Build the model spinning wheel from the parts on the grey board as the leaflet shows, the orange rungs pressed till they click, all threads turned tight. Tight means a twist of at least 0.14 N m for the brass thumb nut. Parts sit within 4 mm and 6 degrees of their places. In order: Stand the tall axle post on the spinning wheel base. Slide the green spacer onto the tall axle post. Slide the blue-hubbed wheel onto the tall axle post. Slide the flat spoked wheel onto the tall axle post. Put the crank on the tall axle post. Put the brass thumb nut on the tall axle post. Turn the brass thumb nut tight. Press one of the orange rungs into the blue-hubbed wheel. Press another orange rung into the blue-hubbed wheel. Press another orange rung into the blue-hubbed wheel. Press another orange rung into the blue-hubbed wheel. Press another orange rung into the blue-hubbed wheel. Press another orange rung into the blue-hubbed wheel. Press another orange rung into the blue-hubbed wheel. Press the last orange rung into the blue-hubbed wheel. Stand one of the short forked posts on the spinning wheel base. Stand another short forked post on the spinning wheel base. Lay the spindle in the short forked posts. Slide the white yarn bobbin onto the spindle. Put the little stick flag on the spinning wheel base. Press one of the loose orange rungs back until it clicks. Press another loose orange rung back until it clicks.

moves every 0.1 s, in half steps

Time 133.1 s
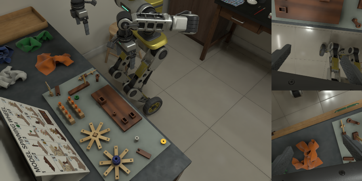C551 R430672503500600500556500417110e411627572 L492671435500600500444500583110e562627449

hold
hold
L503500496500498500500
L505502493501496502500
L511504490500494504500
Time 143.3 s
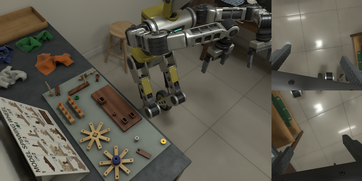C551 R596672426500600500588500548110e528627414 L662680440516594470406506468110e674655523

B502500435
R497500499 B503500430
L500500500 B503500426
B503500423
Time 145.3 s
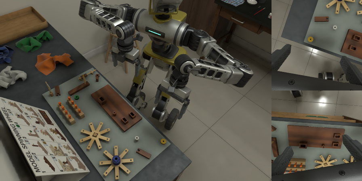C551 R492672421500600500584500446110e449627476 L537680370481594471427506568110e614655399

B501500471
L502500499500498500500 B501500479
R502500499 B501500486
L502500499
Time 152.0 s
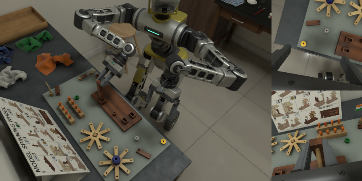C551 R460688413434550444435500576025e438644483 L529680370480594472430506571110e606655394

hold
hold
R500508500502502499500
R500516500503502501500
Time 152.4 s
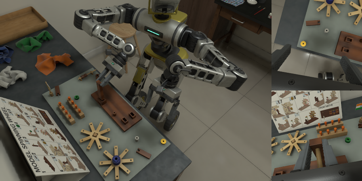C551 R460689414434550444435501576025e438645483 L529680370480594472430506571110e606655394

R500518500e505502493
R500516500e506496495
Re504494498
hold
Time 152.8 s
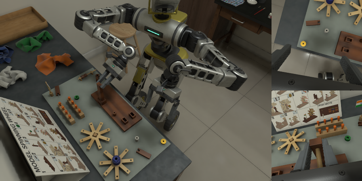C551 R460692414434550444436500577025e439644481 L529680370480594472430506571110e606655394

hold
R501510502
R501522502
R500526500
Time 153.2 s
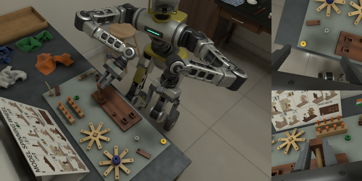C551 R460694414434550444436500576025e439646481 L529680370480594472430506571110e606655394

R500520500
R500510500
hold
hold
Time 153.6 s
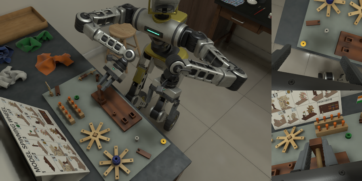C551 R460697414434550444436500576025e439647480 L529680370480594472430506571110e606655394

R500502500500500500510 L500500500500500500460
R500502500500500500509 L500500500500500500460
R500500500 L500500500500500500460
L500500500500500500472
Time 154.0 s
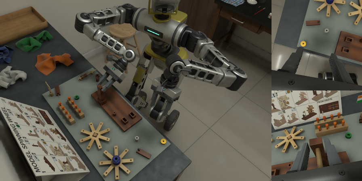C551 R460697414434550444436500576034e439647480 L529680370480594472430506571058e606655394

hold
hold
R509492509e506482499 L492494511496516497500
R526478525502500499500e518462496 L478484531487546493500
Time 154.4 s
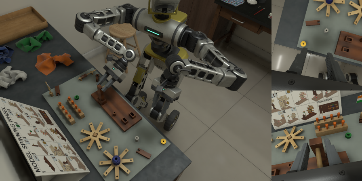C551 R461696414434550444436500577034e439646480 L528679371479594472433507574042e606655394

R521468541503498496500e501458515 L463474552481568489500
R488464555504496491500e467466555 L451468567480574487500
R443468560506496486500e437476598 L439470575480572487500
R411476556508494485500 L433476576479572488500
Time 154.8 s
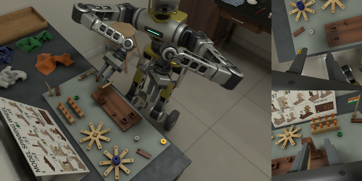C551 R458689425438556445434501575034e433638491 L518673384473592472480524595042e599651392

R395482546508494485500e429518643 L432482574477570489500
R387484539508494485500 L428488572474570488500
R385486533508494485500 L426494571474570488500
R383488530508494485500 L424502567474570488500
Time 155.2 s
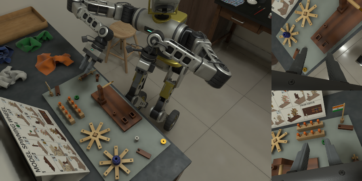C551 R435686434448566445431505572034e421643521 L503670400466589471532540586042e585648391

R384488522511492481500 L422510564471568487500e425484506
R386488517512492479500 L420516558470568488500
R412490513509492482500 L418522555470568488500
R458496505 L418532550468566489500
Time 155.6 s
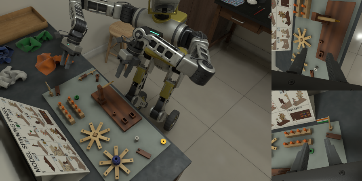C551 R414683437460575448428509569034e420647537 L488673411460587471568550554042e568645393

L416538547465566488500
L416544542465564488500
L417552535465564488500
L417558530465562488500
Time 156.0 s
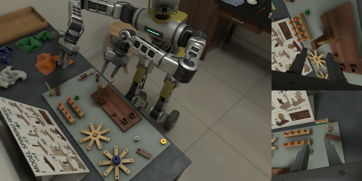C551 R411683438462577448427510568034e420648537 L470681421453583470587549502042e553648398

L419564525465560488500e442516527
L418566519464558491500e444514530
L420572513462556492500
L420576509462556490500
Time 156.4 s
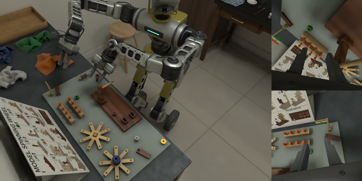C551 R411683438462576448427510568034e420648537 L450697426446579471578533447042e540651404

L424578505463554489500
L428578498463552489500
L434574493465546493500
L445566488470538495500
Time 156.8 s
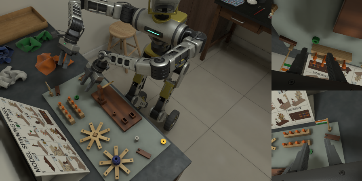C551 R411683438462576448427510568034e420648537 L436712427442576471556511418042e530659412

L464546487480524496500
L484520490492510497500
hold
hold
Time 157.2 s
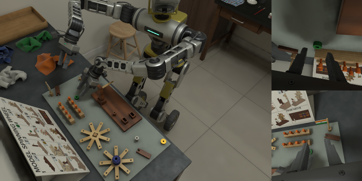C551 R411683438462576448427510568034e420648537 L429720425440574471543500410042e527662415

hold
hold
L487518491
L472534485501500502500
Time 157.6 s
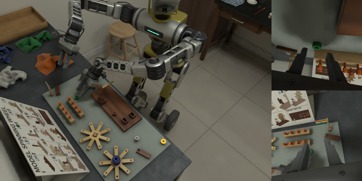C551 R411683438462576448427510568034e420648537 L427722424440574471543500410042e527663415

L470536486
L479526488
L488516495
L494510496
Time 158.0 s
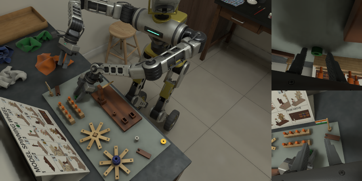C551 R411683438462576448427510568034e420648537 L423727422439574471543501410042e524668419

hold
hold
hold
L500500500500500500460
L500500500500500500460
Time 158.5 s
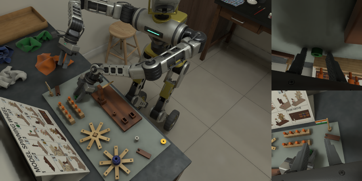C551 R411683438462576448427510568034e420648537 L423728422439574471543501410040e524668419

L500500500500500500460
hold
L500488500504492503500
L501466502513480507500
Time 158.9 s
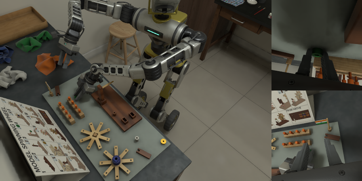C551 R411683438462576448427510568034e420648537 L423727422439574471545502411021e524668419

L506456508522464513500
L515464517534446519500e503488496
L525476523541434524500e504498494
Re502496499 L534486523543430528500
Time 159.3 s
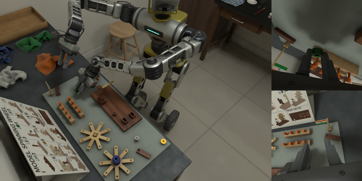C551 R411683438462576448427510568034e420648537 L426719425441573466572528436021e524666418

L541490524544428529500
L546488524543428532500
L552494523541430533500
L557490521542430535500
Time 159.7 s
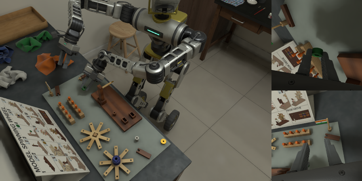C551 R411683438462576448427510568034e420647537 L436717430444571458581558491021e527670415

L564486520542432535500
L566484516538432537500
L572482513538432537500
L575480512538434539500
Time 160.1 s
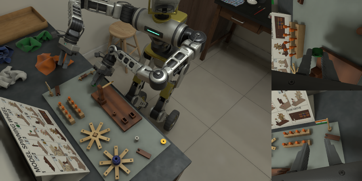C551 R411683438462576448427510568034e420647537 L448714434446570453558571540021e532678412

L578476508536436540500
L578474508536436540500
L576472504533438539500
L571472498530444538500e519528497
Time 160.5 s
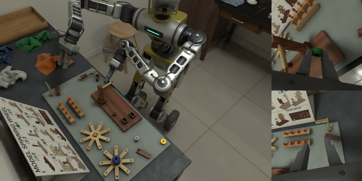C551 R411683438462576448427510568034e420647537 L465708436450568447508566575021e538688411

L564472495530446538500e513464473
L560472490531444540500e509408460
L552472483529444539500e510392462
L524478472524452535500e513422473
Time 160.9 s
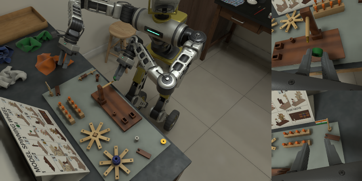C551 R411683438462576448427510568034e420647537 L479702434452565441459543580021e541674404

L497488468520464526500e511450486
L489494479512480514500e507478492
Le503492496
L500500500
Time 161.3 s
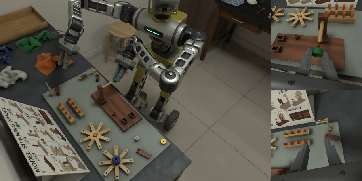C551 R411683438462576448427510568034e420647537 L479699429455565438436525573021e542668402

hold
L497500499
L490500494498502501500e500488500
L485500487496502502500e500480500
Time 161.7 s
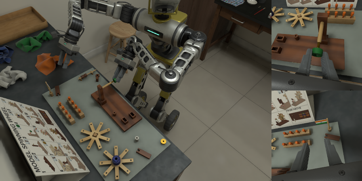C551 R411683438462576448427510568034e420647537 L479699429455565438436525573021e542667402

L483500484e504480496
R500500500 L481500485e500480500
L481500485
L484500486
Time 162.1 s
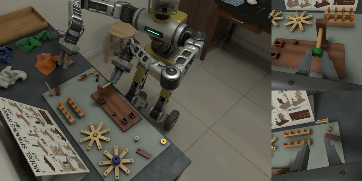C551 R411683438462577448427510568034e420647537 L475699425454563437437526573021e542663401

L491500491
hold
hold
L496500497
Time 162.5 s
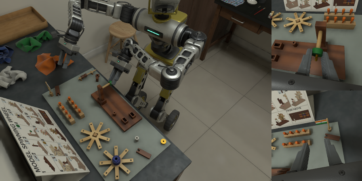C551 R411683438462576448427510568034e420647537 L473699424454563438437526573021e543663401

L479500484
L462500468
L458498465
L466498472
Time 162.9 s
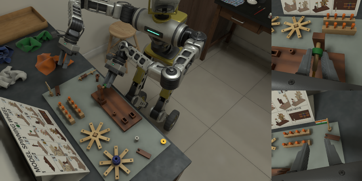C551 R411683438462576448427510568034e420647537 L466699418455564438437526573021e543663401

L477500480
L486500489
hold
hold
L500500500
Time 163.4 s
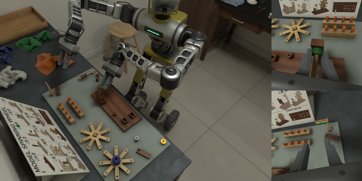C551 R411683438462576448427510568034e420647537 L464699416454563438437526573021e542663402

hold
L500500500500500500533
hold
hold
hold
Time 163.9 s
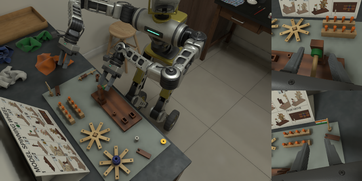C551 R411683438462576448427510568034e420647537 L464699416454563438437526573054e542663402

L503496501
L514482515502498499500
L527464522504496500500
L535454494512490501500e522478487
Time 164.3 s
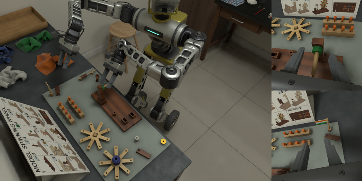C551 R411683438462576448427510568034e420647537 L466697418455564438436525573054e542662402

L539456449519484502500e546478475
L537470412521480501500
L531488393520480499500
L528502385518482500500
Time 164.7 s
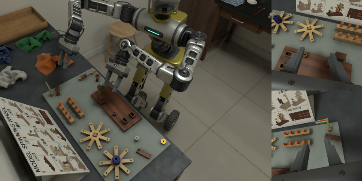C551 R411683438462576448427510568034e420647537 L474689403463573442427515566054e554660395

L527510384516484501500
L525518385514484502500
L525524385513484500500e543508487
L524528387511484499500
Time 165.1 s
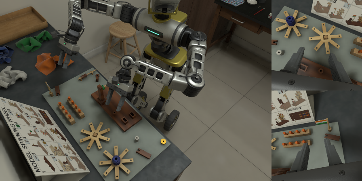C551 R411683438462576448427510568034e420647537 L479691381468578446420508559054e566663392

L524532387511486499500
L523538390512486501500
L521542391510486502500
L518550397509486500500
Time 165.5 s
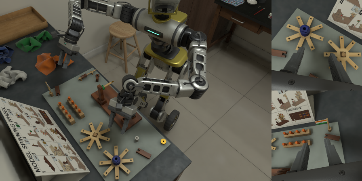C551 R411683438462576448427510568034e420647537 L485700354474583451413502549054e569666391

L514556403508486498500
L504558424506490499500
L498552447504492500500
L496532475
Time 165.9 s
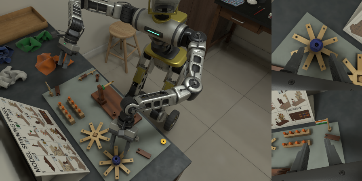C551 R411683438462576448427510568034e420647537 L487711338479586454410500543054e564670393

L496512493
hold
L498500501500500500500
hold
L497502499
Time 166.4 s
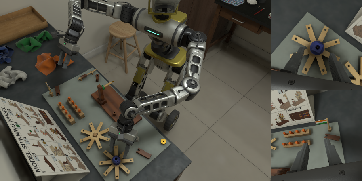C551 R411683438462576448427510568034e420647537 L487714336479586454409500542054e563671393

L493520490
L488540481502498499500
L490542480
L492530484
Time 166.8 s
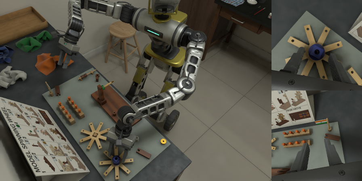C551 R411683438462576448427510568034e420647537 L485720333480587455409500541054e558673395

L495516489
L497510495
hold
L500502500
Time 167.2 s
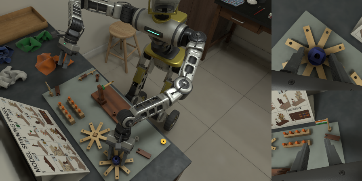C551 R411683438462576448427510568034e420647537 L484723331480587455409500541054e556674396

hold
hold
L500500500500500500460
L500500500500500500460
L500500500500500500463
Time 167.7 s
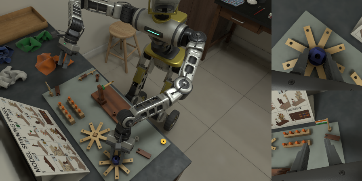C551 R411683438462576448427510568034e420647537 L484723331480587454409500541033e556674396

hold
L500488500
L500468500500502500500
L499450507495516503500e533476486
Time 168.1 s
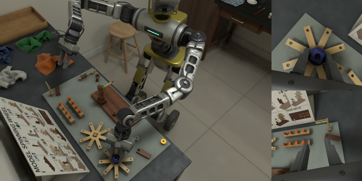C551 R411683438462576448427510568034e420647537 L484718331479586455409500543033e556673395

L498446523486538507500
L502452539476554510500
L505456558470562511500
L505460573465564511500
